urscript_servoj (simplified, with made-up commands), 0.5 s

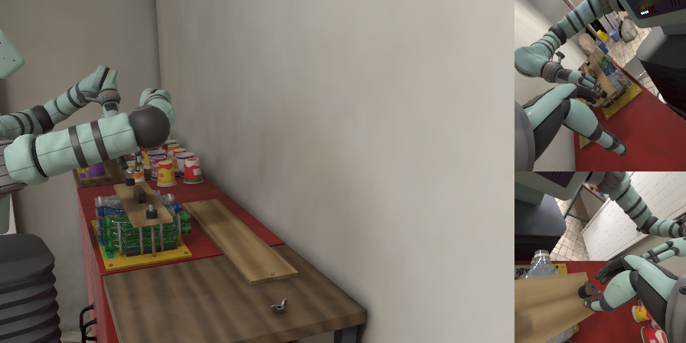R joints 104 48 -75 95 -72 79 106, 429 6 158, 0 0 -100, -44 90 0, 37, tips 12 15 105, 17 64 105, 3 64 105. L joints 76 65 -34 106 152 -105 -1, 433 157 206, 0 0 -100, 11 99 0, 81, tips 13 10 103, 18 -89 104, 3 -89 106. Torso joints 222. Base. Camera -54 -1397 506, 52 82 -25, 84 -54 -2
right: servoj([1.8119, 0.8340, -1.3050, 1.6625, -1.2493, 1.3766, 1.8473])
right: rq_move(139)
right: set_thumb([0.012, 0.015, 0.105])
right: set_index([0.017, 0.064, 0.105])
right: set_middle([0.003, 0.064, 0.105])
left: servoj([1.3257, 1.1409, -0.5901, 1.8472, 2.6452, -1.8350, -0.0174])
left: rq_move(0)
left: set_thumb([0.013, 0.010, 0.103])
left: set_index([0.018, -0.089, 0.104])
left: set_middle([0.003, -0.089, 0.106])
set_torso([0.222])
set_base([0.000, 0.000, 0.0000])

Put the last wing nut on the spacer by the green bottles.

right: servoj([1.8509, 0.9966, -1.3988, 1.5451, -1.3047, 1.9865, 0.8820])
right: set_thumb([0.013, 0.014, 0.105])
right: set_index([0.017, 0.064, 0.106])
left: set_thumb([0.013, 0.010, 0.104])
left: set_middle([0.003, -0.089, 0.105])
set_base([0.000, 0.000, 0.0001])
